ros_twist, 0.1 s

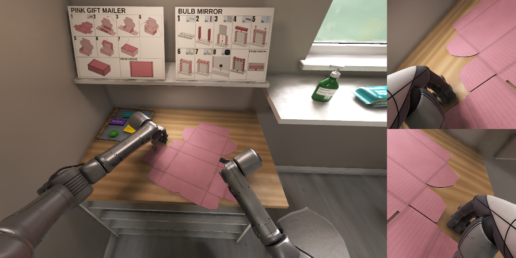R 549 -184 782, -15 7 -99, 91 -39 -17, 59, tips 12 13 134, 25 89 136, 6 89 135, -11 89 131. L 719 210 782, -15 6 -99, -91 39 17, 59, tips 13 -14 134, 25 -88 136, 7 -89 135, -11 -89 131. Base. Head 2 45. Camera 134 5 1492, 71 3 -70, 4 -100 0

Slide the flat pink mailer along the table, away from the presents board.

right_twist: {linear: {x: 0.000, y: 0.000, z: 0.000}, angular: {x: 0.00, y: 0.00, z: 0.00}}
right_gripper: {position: 0.060}
right_thumb: {thumb_x: 0.000, thumb_y: 0.000, thumb_z: 0.000}
right_index: {index_x: 0.000, index_y: 0.000, index_z: 0.000}
right_middle: {middle_x: 0.000, middle_y: 0.000, middle_z: 0.000}
right_ring: {ring_x: 0.000, ring_y: 0.000, ring_z: 0.000}
left_twist: {linear: {x: 0.000, y: 0.000, z: 0.000}, angular: {x: 0.00, y: 0.00, z: 0.00}}
left_gripper: {position: 0.062}
left_thumb: {thumb_x: 0.000, thumb_y: 0.000, thumb_z: 0.000}
left_index: {index_x: 0.000, index_y: 0.000, index_z: 0.000}
left_middle: {middle_x: 0.000, middle_y: 0.000, middle_z: 0.000}
left_ring: {ring_x: 0.000, ring_y: 0.000, ring_z: 0.000}
cmd_vel: {linear: {x: 0.000, y: 0.000}, angular: {z: 0.00}}
head: {pan: 0.00, tilt: 0.00}
